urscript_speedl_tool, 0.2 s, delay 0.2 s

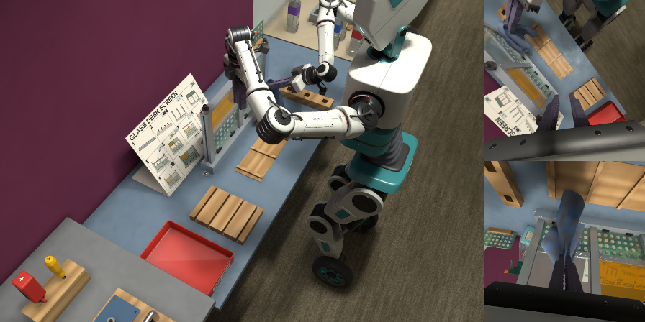R 122 1156 1368, -71 57 40, -49 0 -87, 5. L -14 988 1080, 0 100 0, 51 0 -86, 26. Base. Camera 2108, -1 77 64, 100 1 0

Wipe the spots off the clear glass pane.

speedl(in_tool([-0.168, -0.016, -0.117, 0.00, 0.04, -0.02]), a=5) # right
rq_move(255) # right
speedl(in_tool([0.000, 0.000, 0.000, 0.00, 0.00, 0.00]), a=5) # left
rq_move(203) # left
set_base([0.000, 0.000, 0.00])
